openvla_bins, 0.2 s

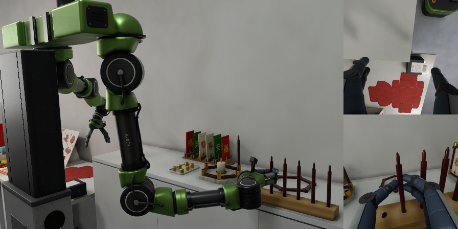R 366 215 1202, 77 -12 63, 64 9 -76, 6, tips 0 -12 145, 12 11 147, -12 11 147. L -448 169 1951, 3 99 14, -71 12 -70, 126, tips 0 75 145, 12 -74 147, -12 -74 147. Base. Camera 509, -3 -99 -14

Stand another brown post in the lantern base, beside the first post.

128 123 127 128 128 128 0 128 128 128 128 128 128 128 128 128 128 128 128 128 128 128 255 128 128 128 128 128 128 128 128 128 128 128 128
